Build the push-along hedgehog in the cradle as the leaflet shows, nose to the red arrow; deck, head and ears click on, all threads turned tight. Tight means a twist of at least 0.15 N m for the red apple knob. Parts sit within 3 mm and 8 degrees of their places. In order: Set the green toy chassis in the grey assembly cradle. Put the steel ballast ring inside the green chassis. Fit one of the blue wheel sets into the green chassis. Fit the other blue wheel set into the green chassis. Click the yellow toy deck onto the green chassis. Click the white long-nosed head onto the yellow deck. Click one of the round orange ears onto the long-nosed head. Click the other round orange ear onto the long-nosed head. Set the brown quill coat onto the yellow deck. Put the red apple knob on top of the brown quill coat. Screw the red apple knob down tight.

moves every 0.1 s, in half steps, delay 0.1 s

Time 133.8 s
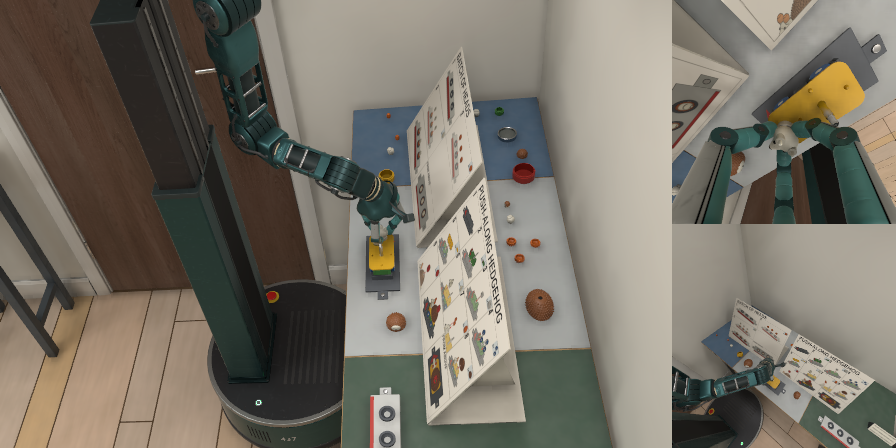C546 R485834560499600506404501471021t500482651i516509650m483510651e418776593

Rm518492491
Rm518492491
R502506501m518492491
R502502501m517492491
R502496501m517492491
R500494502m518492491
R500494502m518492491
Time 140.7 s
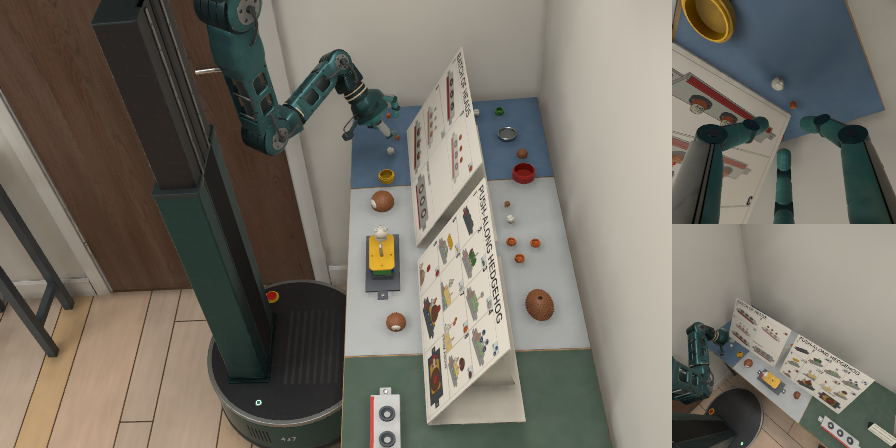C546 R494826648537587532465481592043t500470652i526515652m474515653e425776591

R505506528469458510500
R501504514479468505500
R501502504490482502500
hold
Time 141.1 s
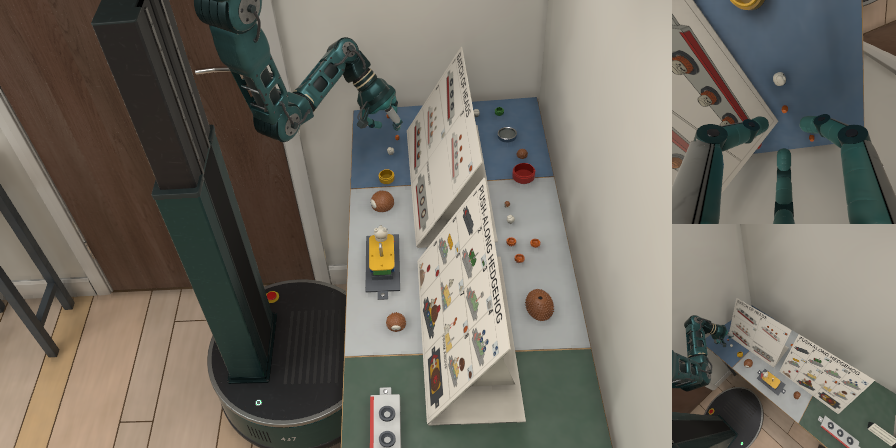C546 R494828653524594522442496581043t500470652i526515652m474515653e431775600

R500498500500500500500
hold
hold
hold
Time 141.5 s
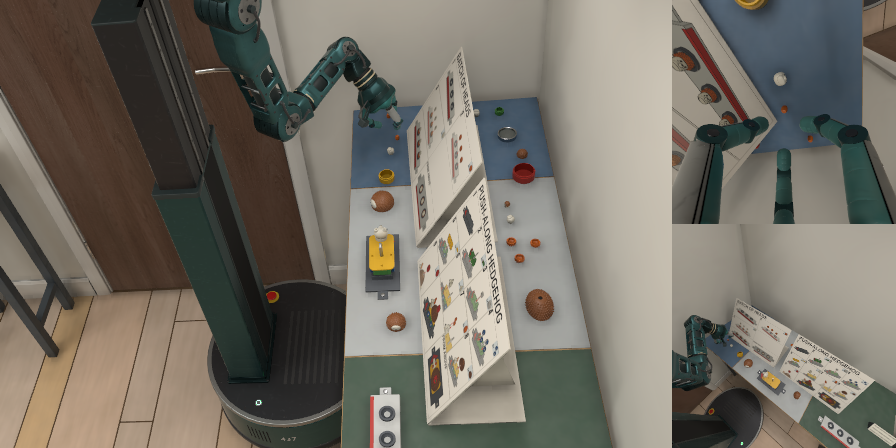C546 R494827653524595522441496581043t500470652i526515652m474515653e432775601

hold
Rt500504500i496498500m505497500
hold
Rt500504500i496498500
Rt500504500i496498500m504498499
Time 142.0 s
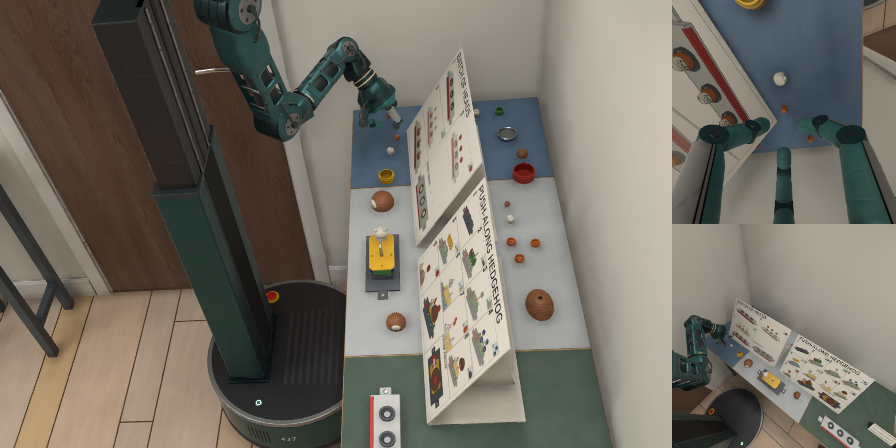C546 R494827653524594522441496581037t500473652i524514652m477513653e432775601

Rt500501500i498499499m503498499
Rt500505498i493496497m509495496
Rt500500501i499500500m501500500
Rt500504499i494497498m505497498
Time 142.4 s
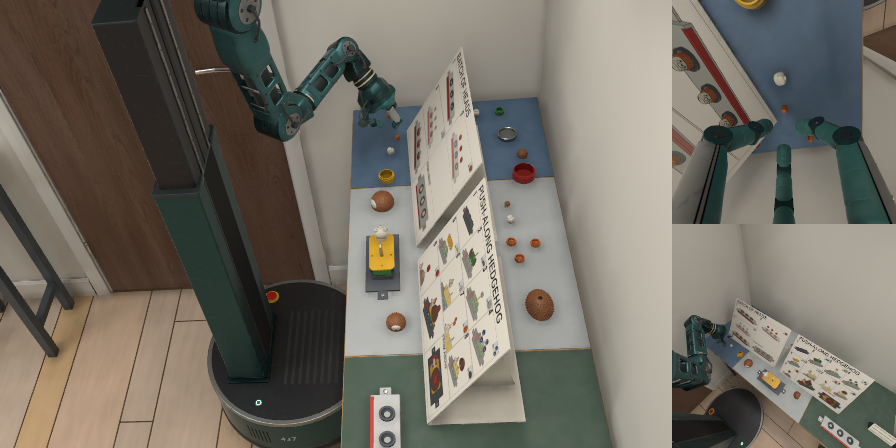C546 R494828653524595522441496581028t500477652i520511651m482510651e432775601

Rt500499501i502501502m497502502
Rt500503499i497499499m502499499
R502504501497500505500t500499501i502501502m496502502
R508510506489500513500i502501501
R516520513481500521500
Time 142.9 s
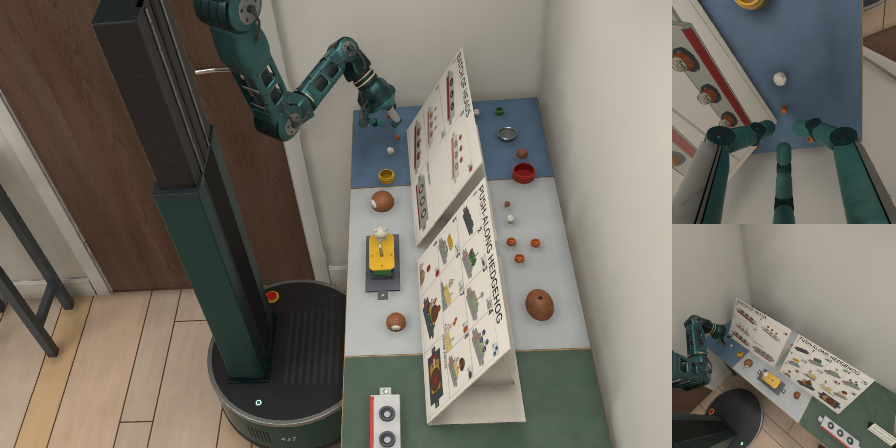C546 R494828653523595521441496581023t500479652i517510651m484509651e432775601

R523534519472500530500
R523546519472500530500
R516554515481500521500
R508554506488500511500
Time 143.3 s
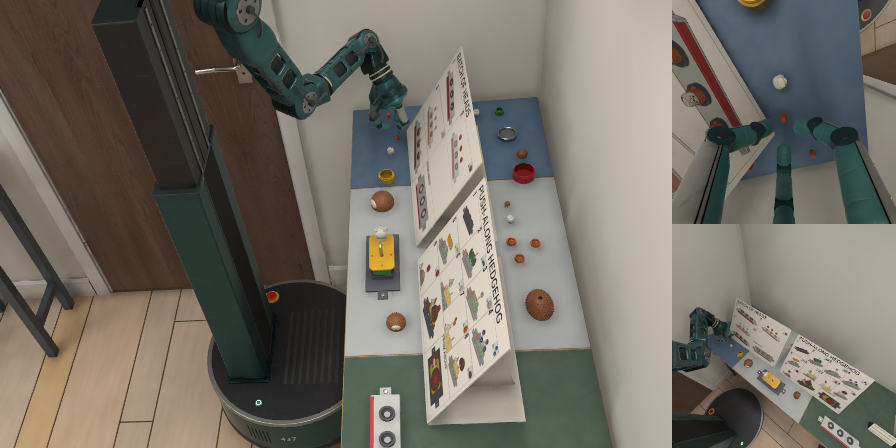C546 R497835656505600505441499581028t500478652i519511652m481511653e444769615

R502548500
R500532498
R498516499
hold
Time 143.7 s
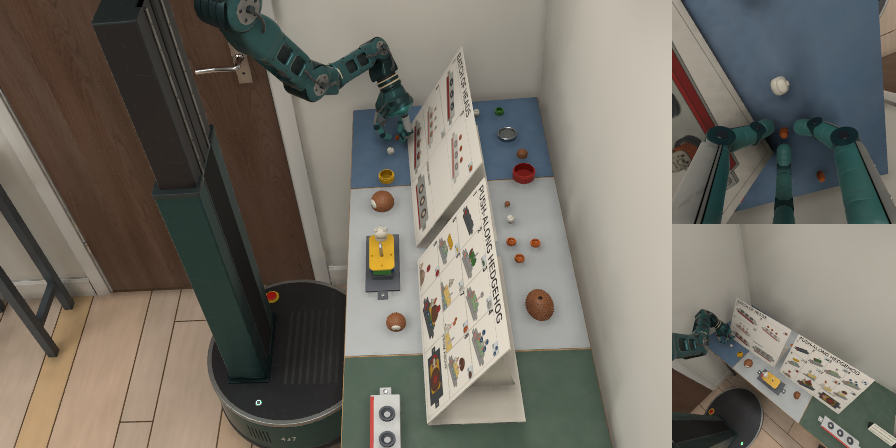C546 R498844657500600500441500581028t500478652i519511652m481511653e449765622

hold
hold
hold
Rt500505500i496498500m504498500
hold
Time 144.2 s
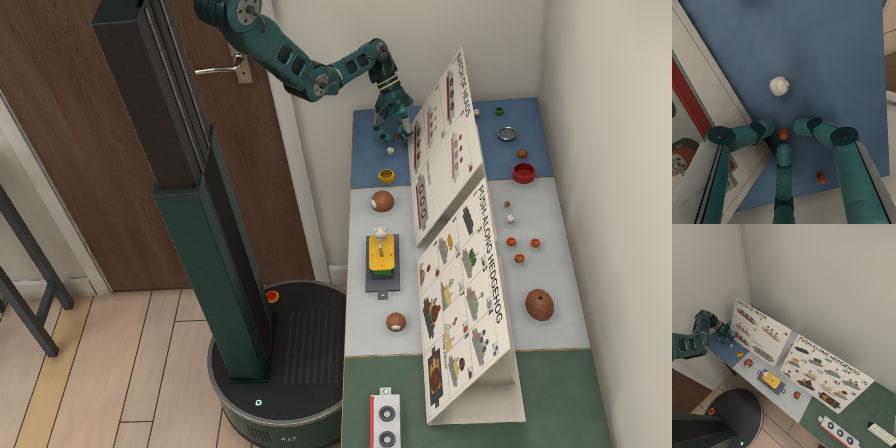C546 R498845657500600500441500581027t500478652i519511652m481511652e449765622

Rt500505500i496498500m504497500
Rt500505500i496498500m504497500
Rt500505500i496498500m504498500
Rt500505500i496498500m504497500
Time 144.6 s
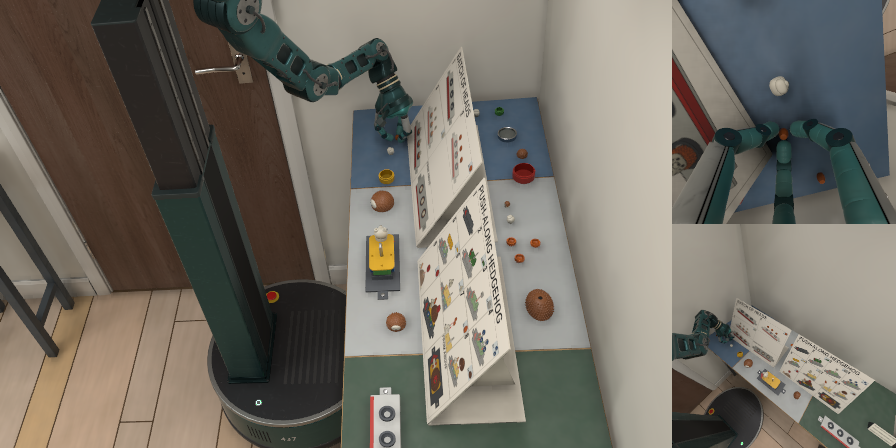C546 R498845657501600500441500581015t500485653i515508652m486508652e449765622

Rt500505500i496498500m504497500
Rt500505500i496498500m504497500
Rt500502499i497498499m503498499
Rt500506496i491495495m509495495
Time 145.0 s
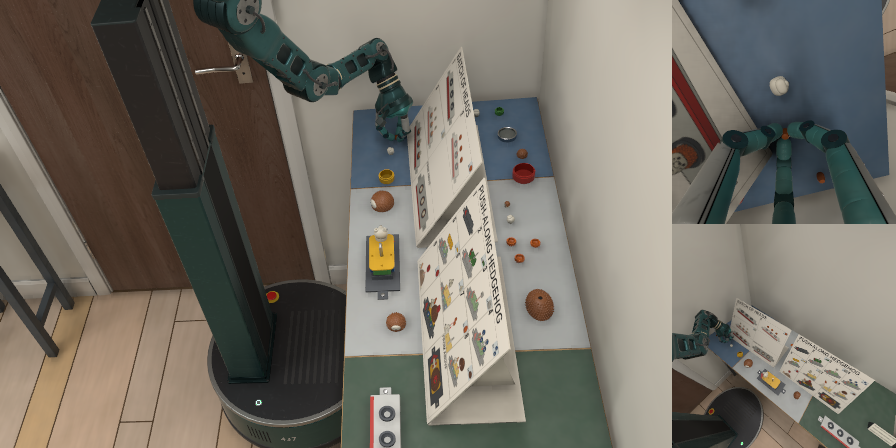C546 R498844657501600500441500581008t500489653i512507653m489506653e449765622

Rt500511493i485492490m515492490
Rt500513493i484491489m516491489
R502492500t500512494i485491490
R502474500t500511494
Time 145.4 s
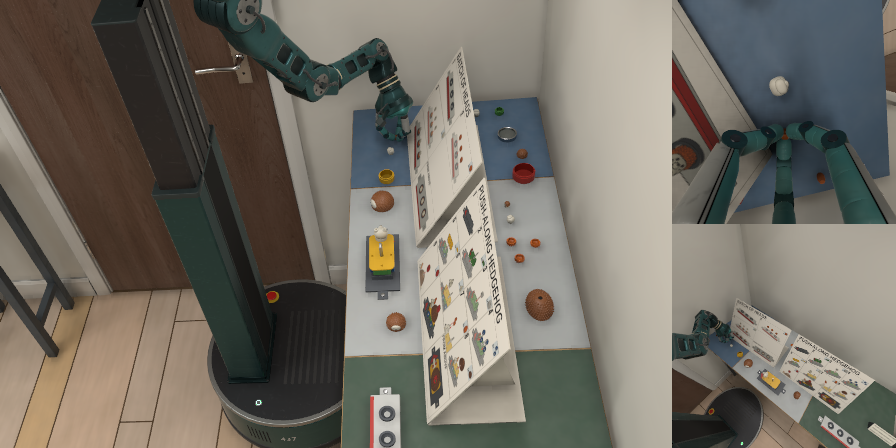C546 R498845657500600500441500581005t500490652i510506652m490506652e449765622

R501458496503498497500
R497450486510496489500
R491452465515494480500
R487456439520492472500
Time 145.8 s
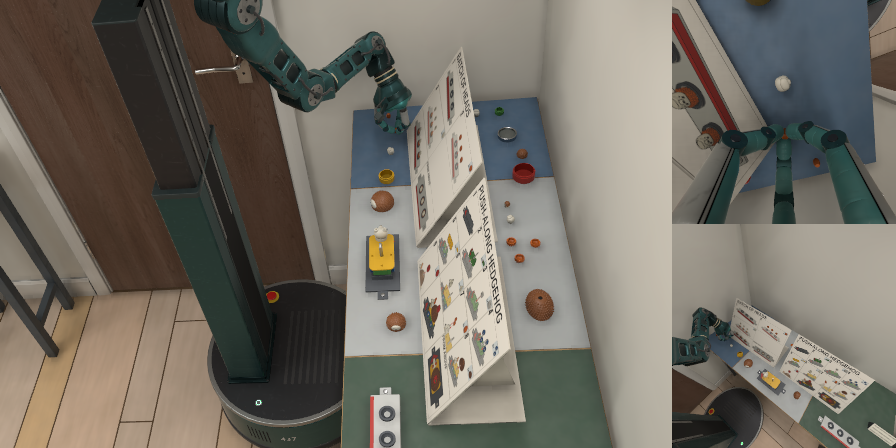C546 R498836655505600504440500580005t500490652i510506652m490506652e445768617

R483460418519492470500
R481462402513494476500
R489466398502496483500
R507470403496496491500
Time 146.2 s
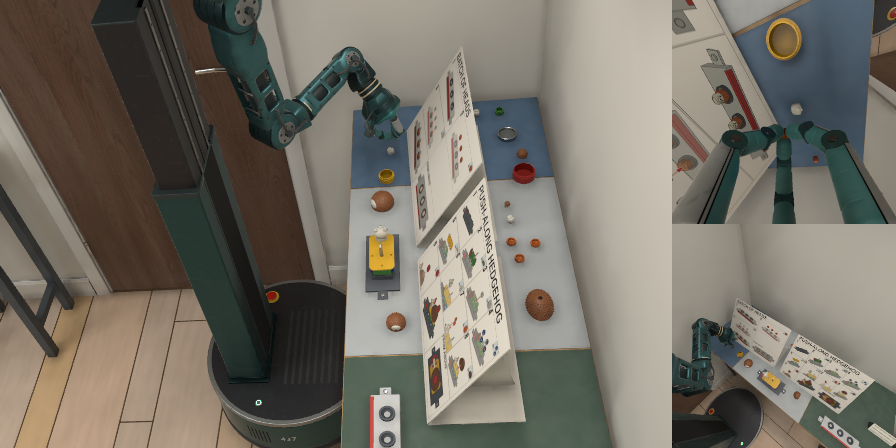C546 R495828638522596516436502577005t500490652i510506652m490506652e429776596

R524474405490498494500
R536476398488502495500
R540480389488506495500
R534482382489508497500
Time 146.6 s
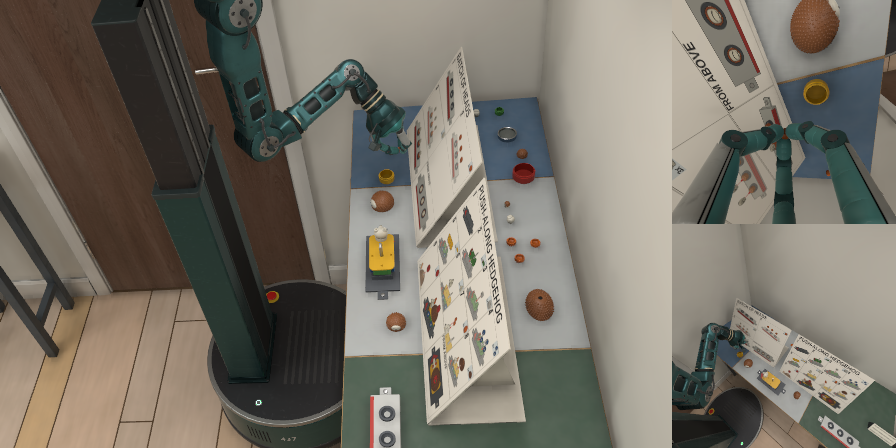C546 R501822617526596510436509576005t500490652i510506652m490506652e421776587

R525484378489510497500
R516486376489512499500
R508488374489514499500
R497490375489516499500
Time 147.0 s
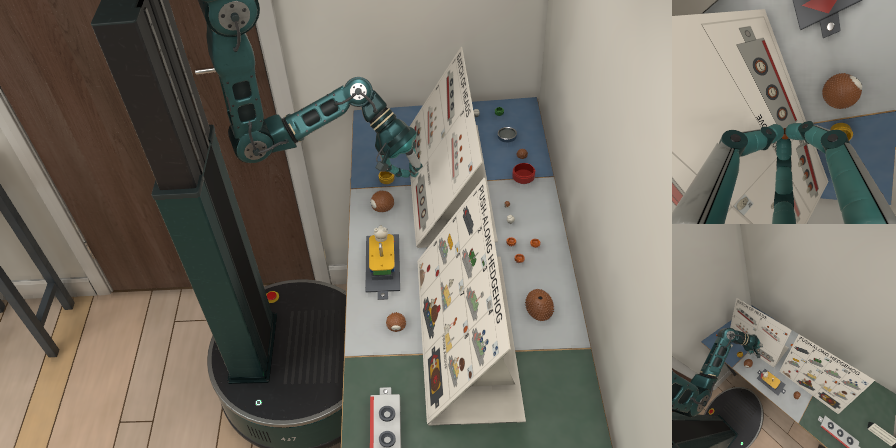C546 R505819592528596502442515580005t500490652i510506652m490506652e417776587

R488492377490518502500
R479492384494518510500
R476492397498516517500
R473496416501512522500
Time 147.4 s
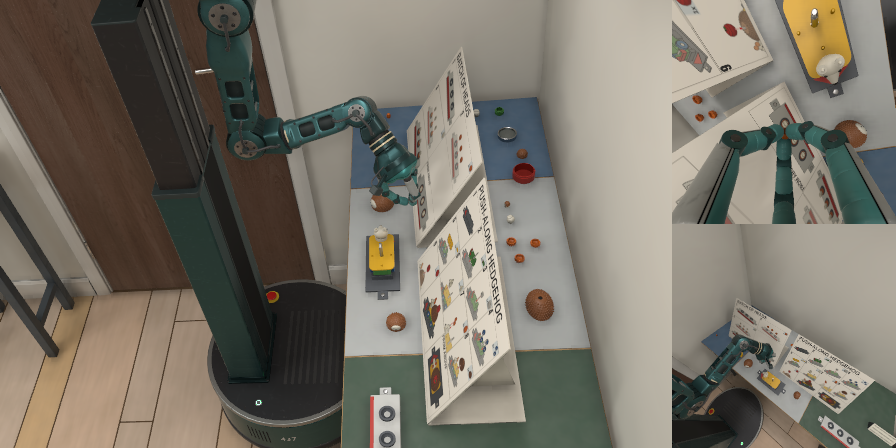C546 R502817567523597495451516586005t500490652i510506652m490506652e415776589

R463498443504508524500
R444500475505506521500
R427500498505504519500
R422502511504500517500
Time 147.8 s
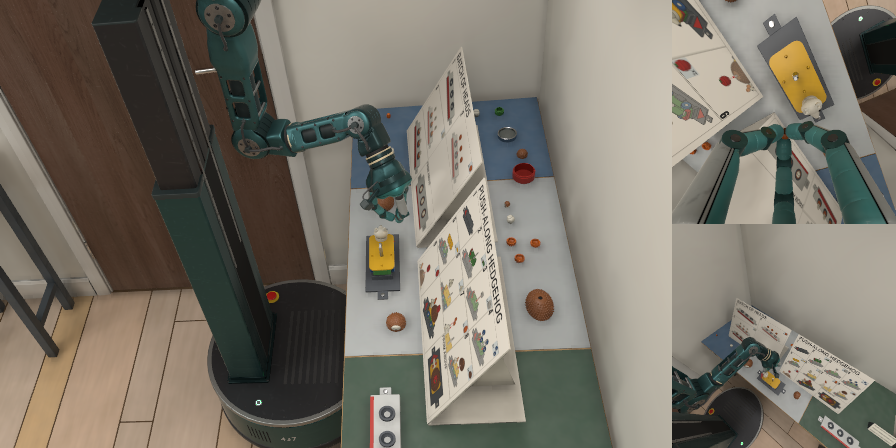C546 R493817557508600498454506589005t500490652i510506652m490506652e419776590

R437504512505498513500
R467512506
R492514502
R502510500
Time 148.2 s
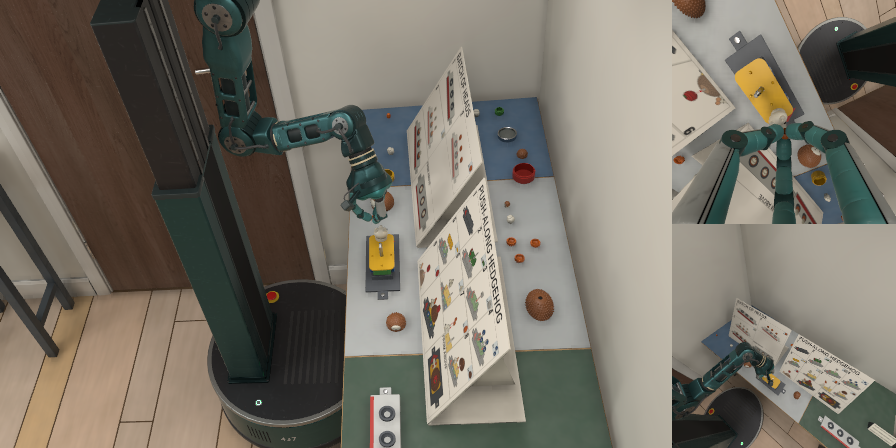C546 R482819559500600500453500588005t500490652i510506652m490506652e412775592

hold
hold
hold
hold
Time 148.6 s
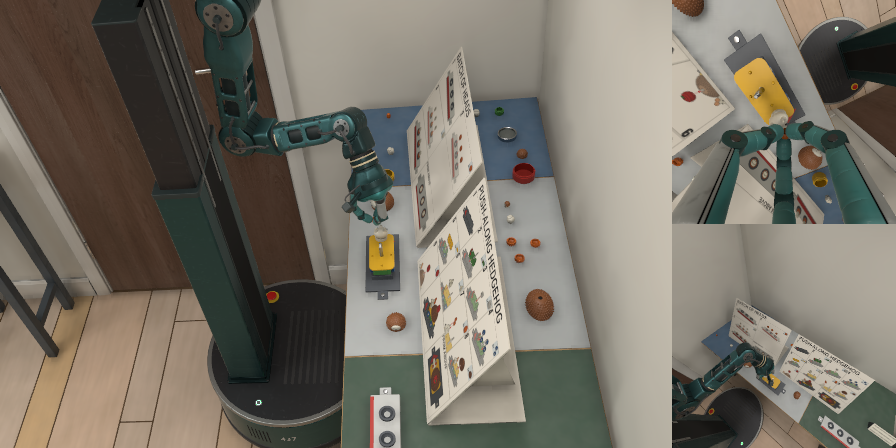C546 R482819559500600500453500588005t500490652i510506652m490506652e411775592

hold
hold
hold
hold
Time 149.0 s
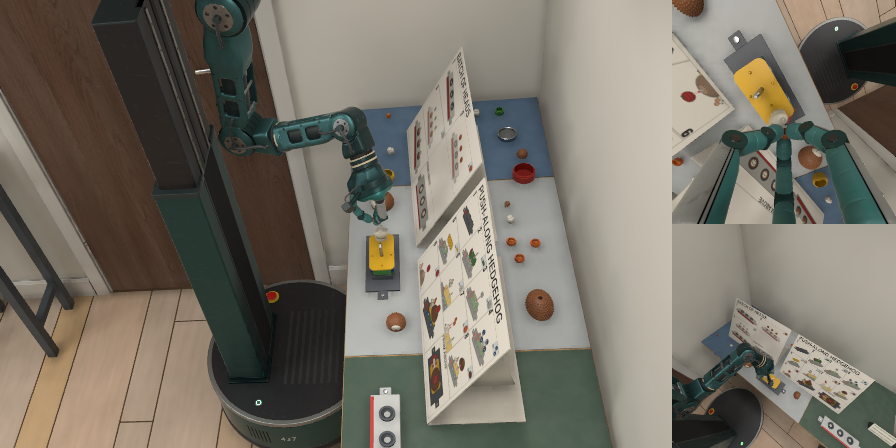C546 R482819559500600500453500588005t500490652i510506652m490506652e411775592

R500508500
R501516498
R501520498
R501520498
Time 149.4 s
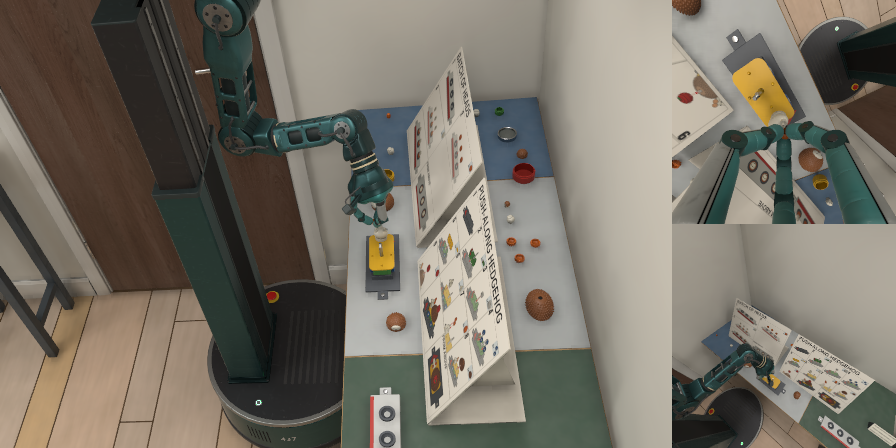C546 R482822559500600500453500588005t500490652i510506652m490506652e411775592

R501518498
R501514498
R500512500
R500510500
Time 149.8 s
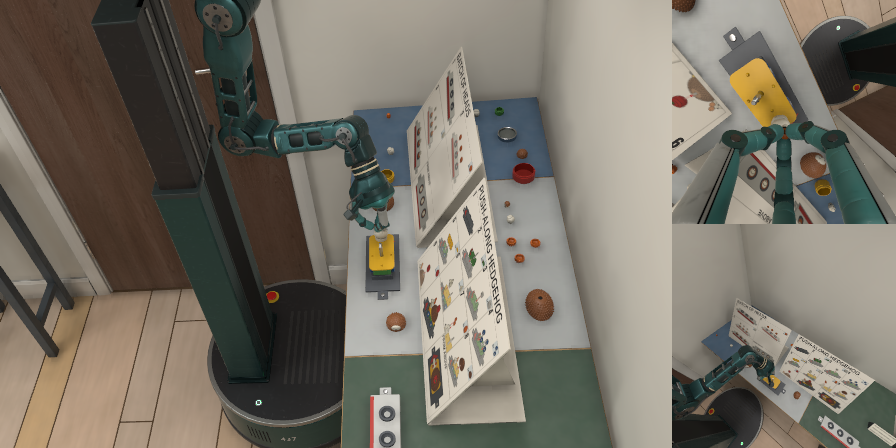C546 R482825558500600500453500588005t500490652i510506652m490506652e411775592

R500508500
hold
hold
hold
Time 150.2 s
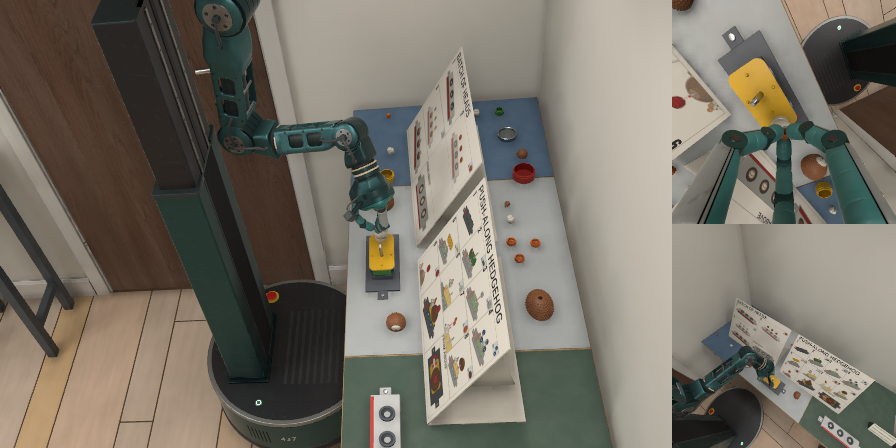C546 R482826558500600500453500588005t500490652i510506651m490506652e411775592

hold
hold
hold
R498506500
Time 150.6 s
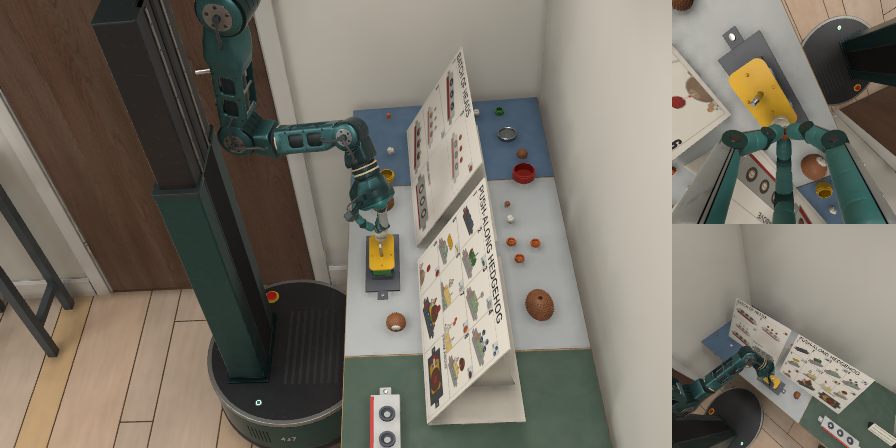C546 R482826558500600500453500588005t500490652i510506652m490506652e411775592

R498508500
R500510500
R500510500
R500510500
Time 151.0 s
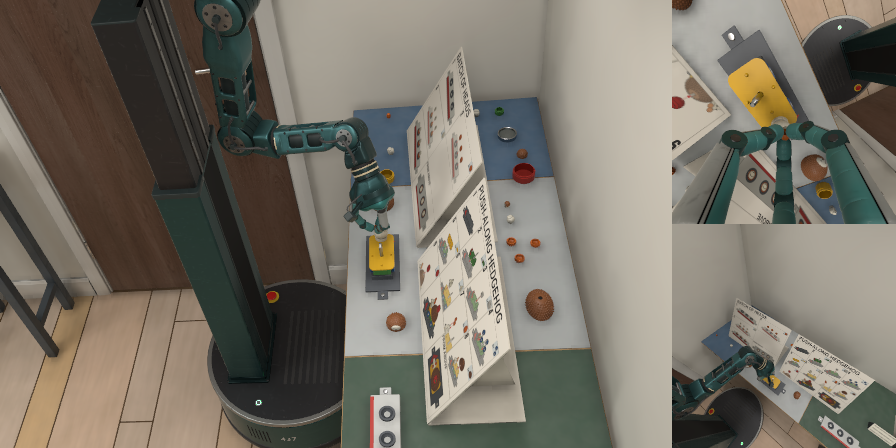C546 R482826558500600500453500588005t500491651i511506651m490506652e411775593

R500512500
hold
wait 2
R498506500
R498500500
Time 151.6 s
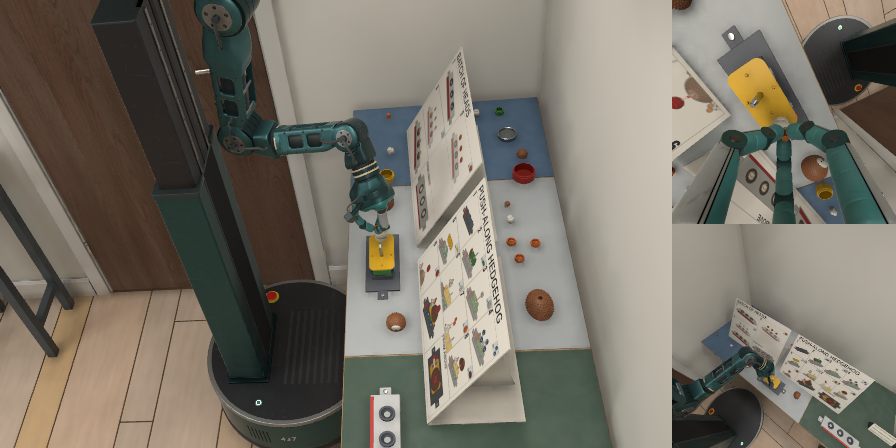C546 R482827558501600500453500588006t500491651i511506651m490506651e411775592

R500498500
R500496500
R500496500
hold
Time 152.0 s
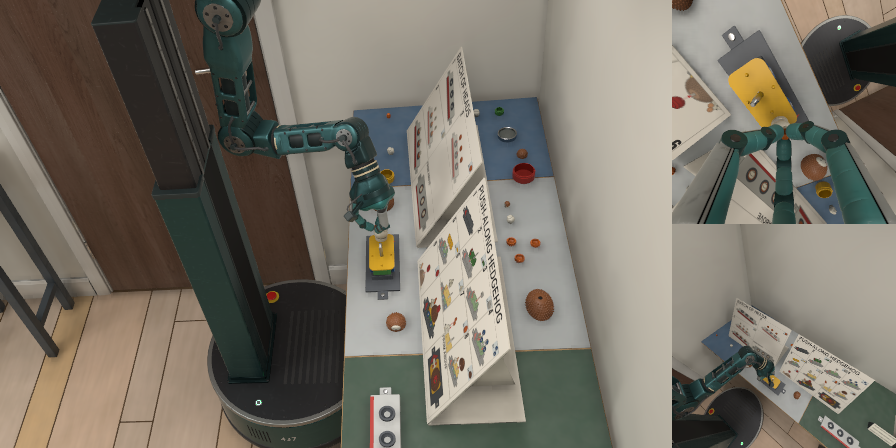C546 R482826558500600500453500588005t500491651i510506651m490506651e411775593

hold
hold
R500498500
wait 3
R500502500t500505497i493496496m508496496
R500504500t500501500i499500500m501500500
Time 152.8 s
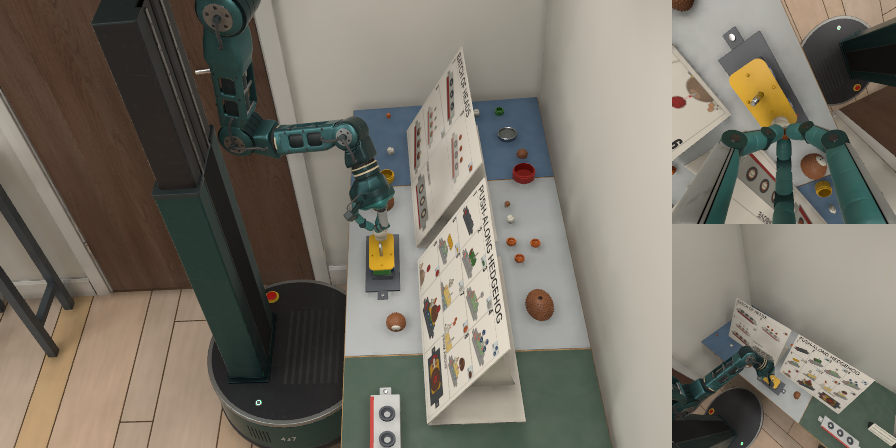C546 R482826558500600500453500588005t500491651i510506651m490506651e411775592

Rt500499500i501500500m499500500
Rt500498500i501501500m499501500
Rt500498499i501501499m499501499
Rt500497499i502501499m498501499
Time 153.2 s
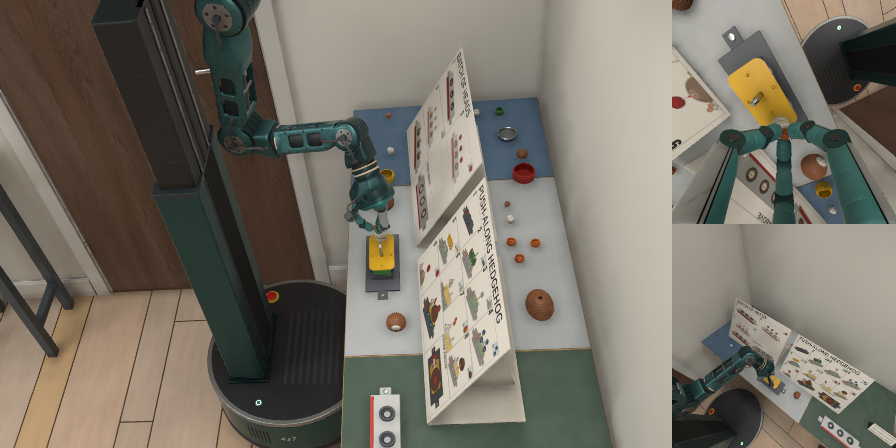C546 R482826558500600500453500588010t500488652i512507652m488507652e411775592

Rt500497500i503502500m497502499
Rt500497500i502501500m498501500
Rt500497501i501501501m498501501
Rt500497501
R500498500t500495501i504502501m496502501
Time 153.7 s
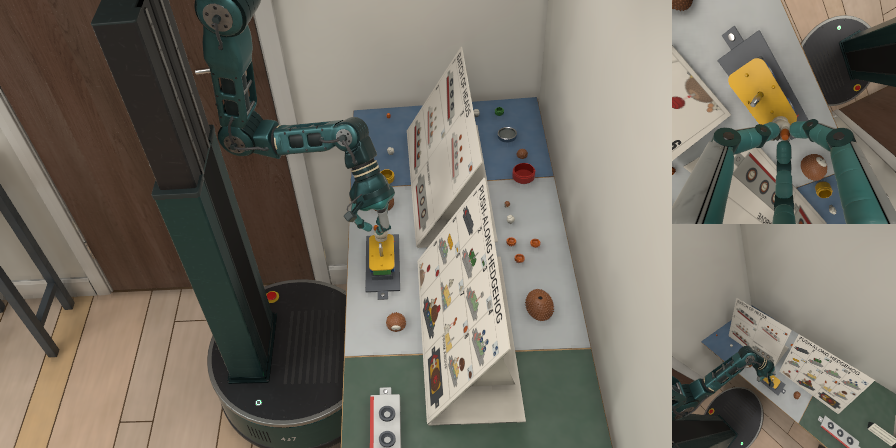C546 R482826558500600500453500588017t500484652i515508652m485509652e411775592

R500482500t500494501i504502501m496502501
R504468499m496502500
R530470497497496495500t500498500i502501500
R558484494493492489500
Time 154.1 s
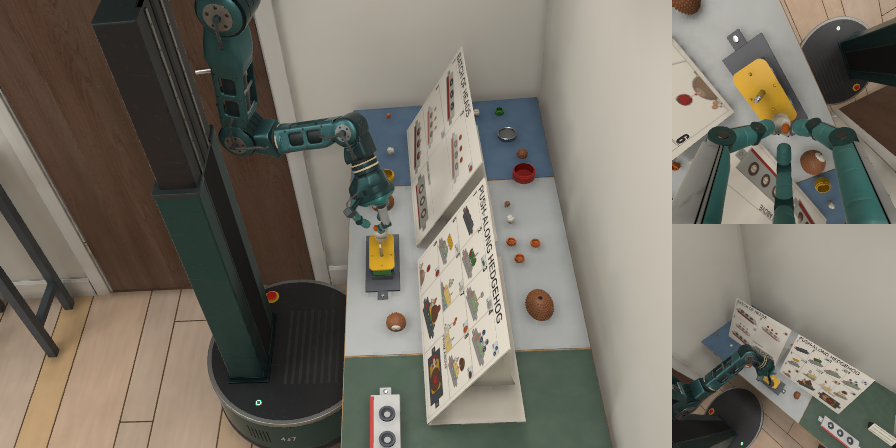C546 R483822558500600500453500588026t500478653i518510653m481511652e412775592

R577492493492488485500
R577498503494486483500
R560498526493482479500
R540498554492476477500
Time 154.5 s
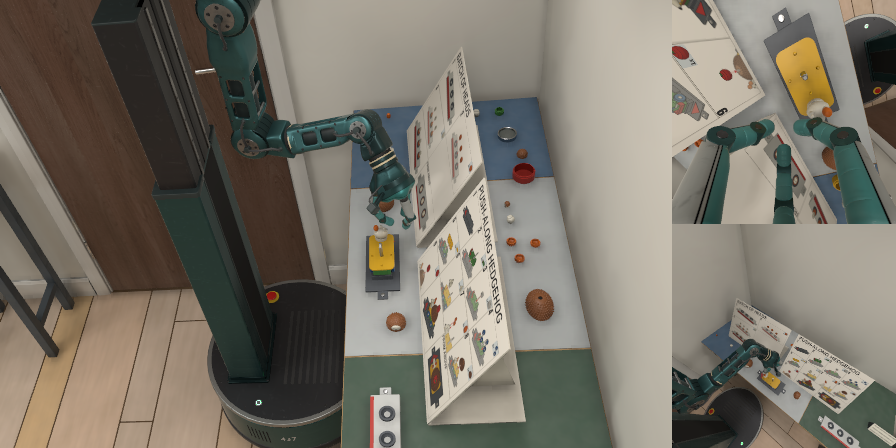C546 R498820558511599495446510583027t500478652i519511652m481511652e418776590

R525500582492468477500
R522502604495462481500
R517502617499458488500
R513504625500456494500
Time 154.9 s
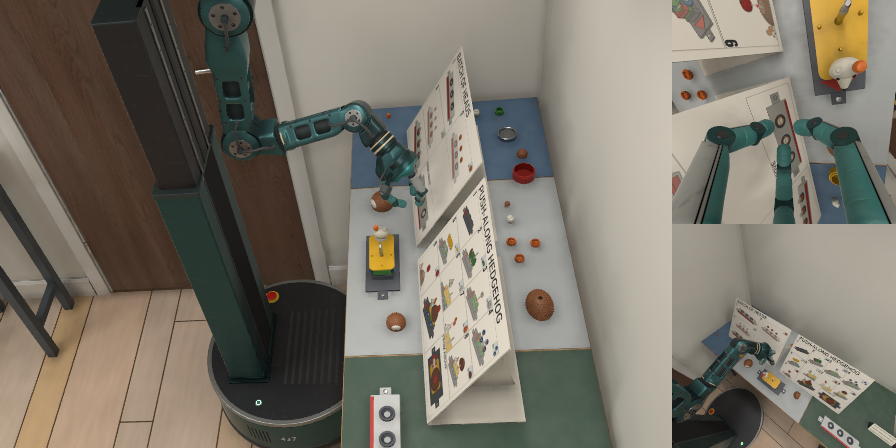C546 R504820576526596495430523568027t500478652i519511652m481511652e412775589

R505504627501454498500
R495506627502452500500
R480506627502452501500
R470508625502454501500
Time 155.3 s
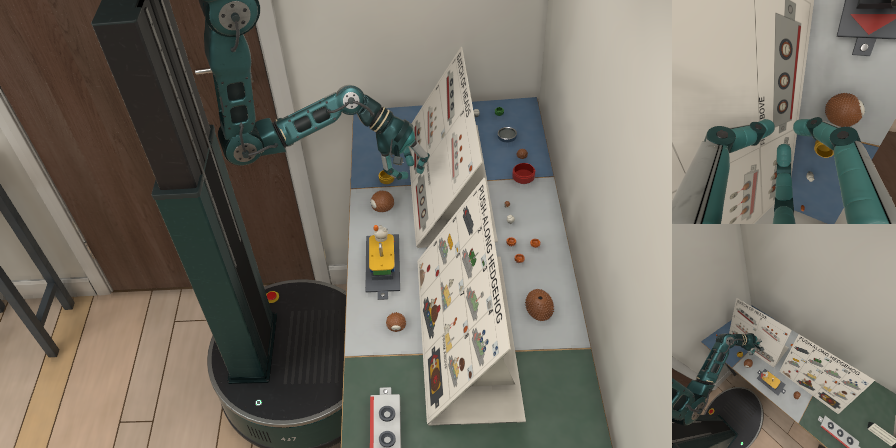C546 R505821602528596504412524542027t500478652i519511652m481511652e411775585

R460508621500454502500
R453510617500454502500
R445510611502454501500
R443512603502456501500
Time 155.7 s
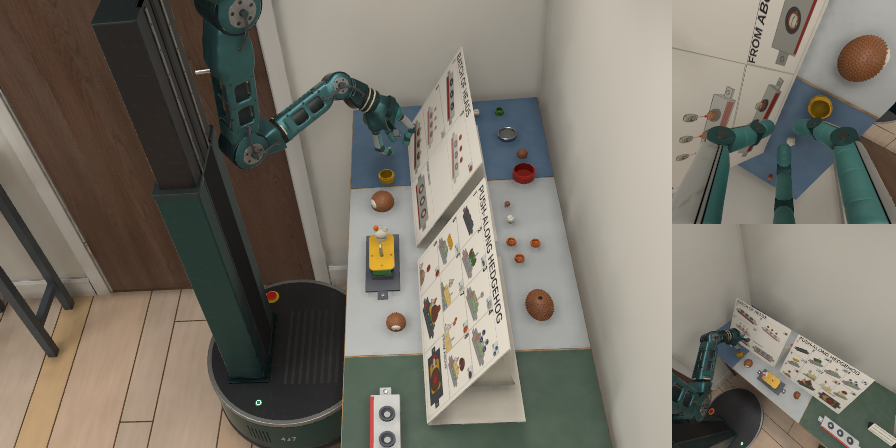C546 R496823627525596512404524512027t500478652i519511652m481511652e413775581

R454512596502460500500
R470510594504466499500
R489510604506470499500
R502512615505472497500
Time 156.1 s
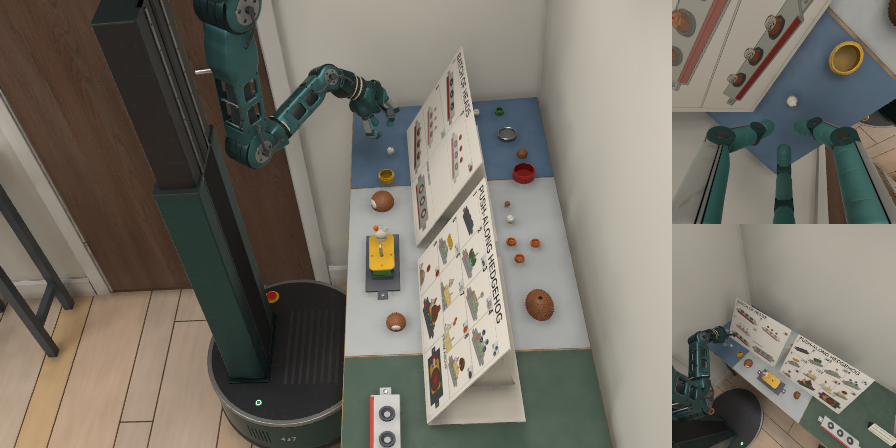C546 R488825647522596519404525486027t500478652i519511652m481511652e417776581

R508512613507476496500
R507512601507480496500
R505508579505486497500
R504504557503490497500
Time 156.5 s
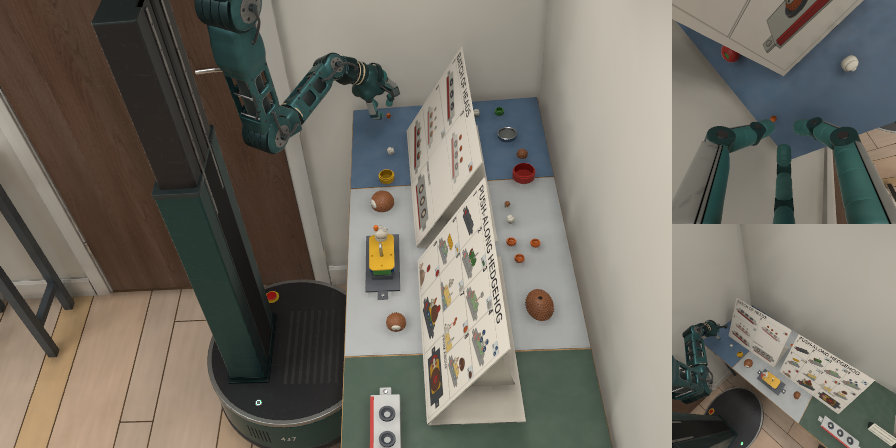C546 R489828670521594526408529472027t500478652i519511652m481511652e425776592

R501502529503494497500
R501500510
hold
hold
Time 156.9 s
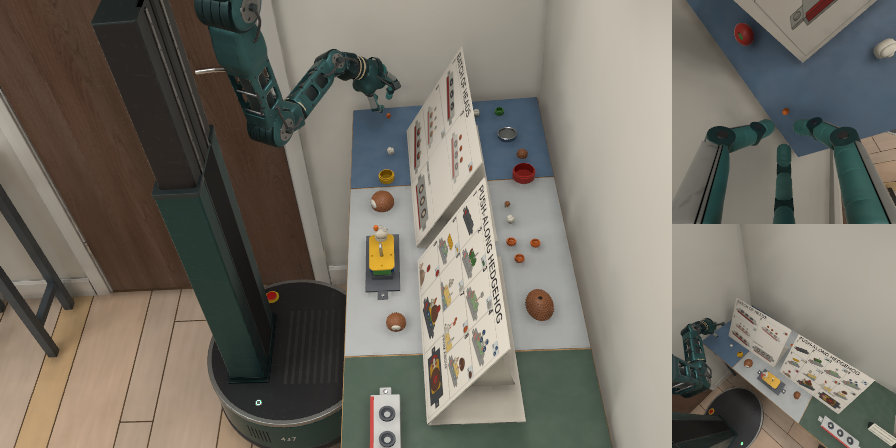C546 R489828675522593528410531469027t500478652i519511652m481511652e428776597

hold
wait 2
R505506505494500510500
R511514510486500520500
R519526520479498530500
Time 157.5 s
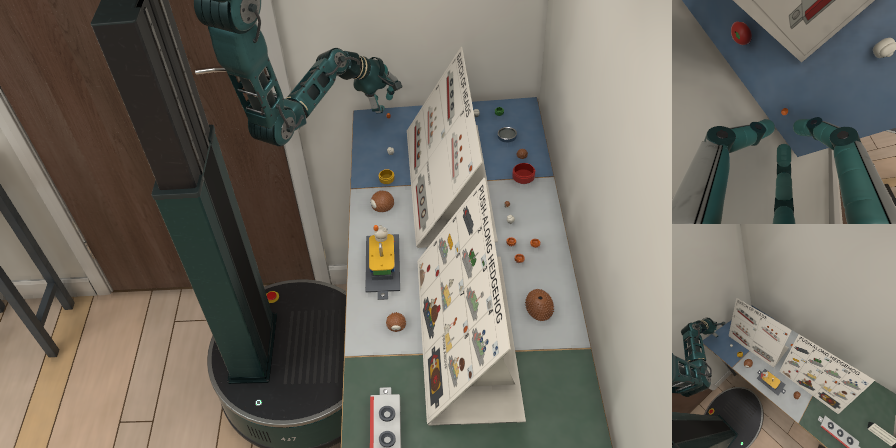C546 R490829676518595526409526468027t500478652i519511652m481511652e428776598

R523540525476496535500
R520548524482498527500
R514554513490500517500
R503550505496500507500
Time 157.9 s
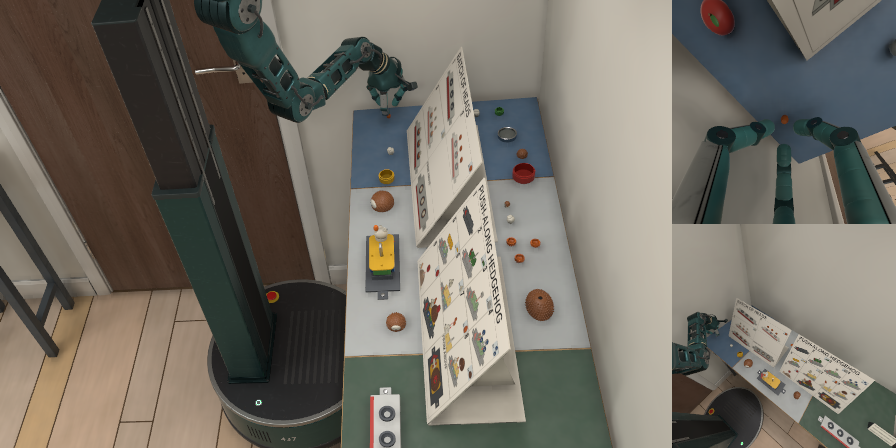C546 R493838680498599512406502465027t500478652i519511652m481511652e439771612

R500538500499500502500
R498522499
hold
hold
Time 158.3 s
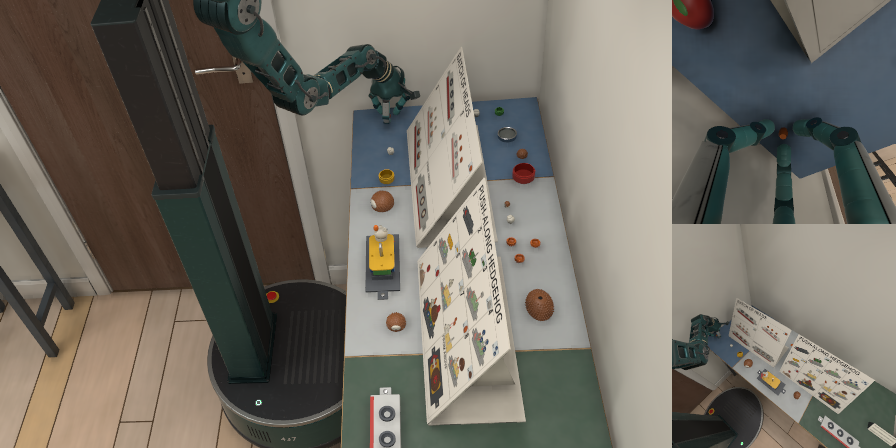C546 R494844680495599511406499465027t500478652i518511652m481511652e443769616

Ri501501501
hold
Ri502501501
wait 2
Rt500505500i497498501m504498500
hold
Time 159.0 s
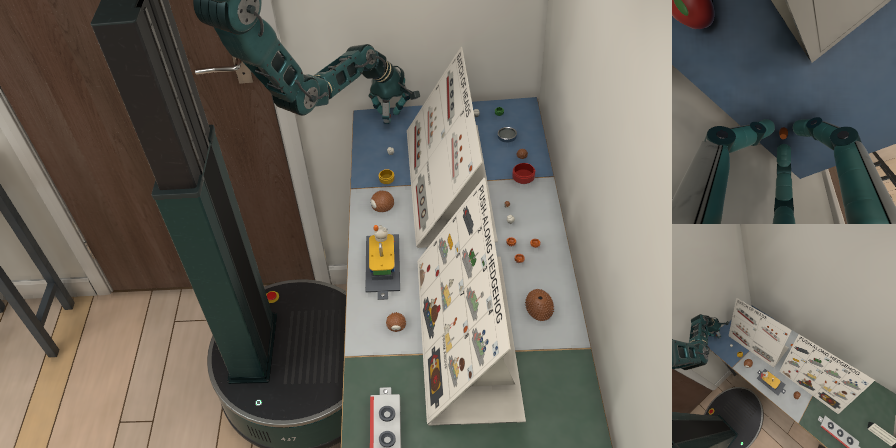C546 R494844680495599511406500465027t500478652i519511652m481511652e443769616

Rt500505500
Rt500505500i496498500m504498500
Rt500505500i496498500m504498500
Rt500505500i496498500m504498500
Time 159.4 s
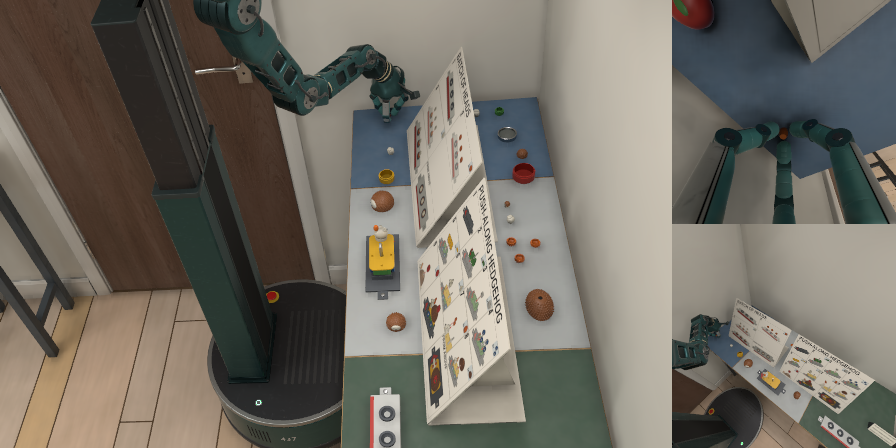C546 R494844680495599511406500465015t500485653i514508652m485509652e443769616

Rt500505500i497498500m504498500
Rt500505500i497498501m504498500
Rt500501499i500500501m501499499
Rt500505497i494497497m507496496
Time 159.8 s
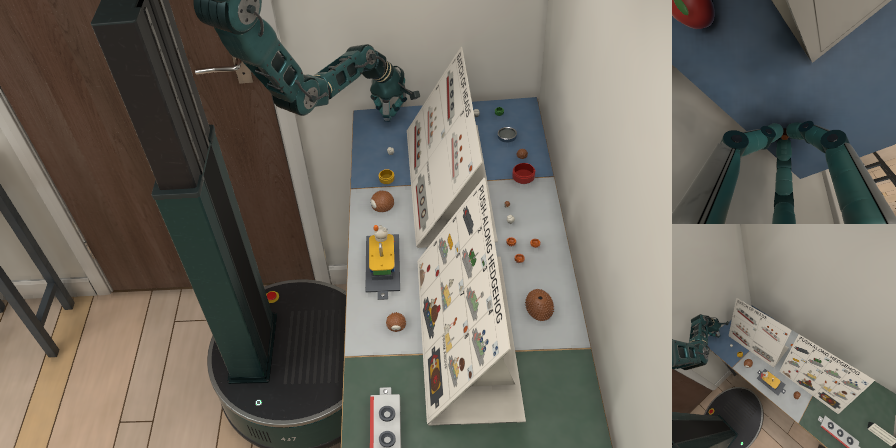C546 R494844680496599511406500465008t500490653i511506653m488507653e443769616

Rt500510494i488493492m513493492
Rt500513493i485491490m516491490
R501492498
R501474496501502498500t500511494
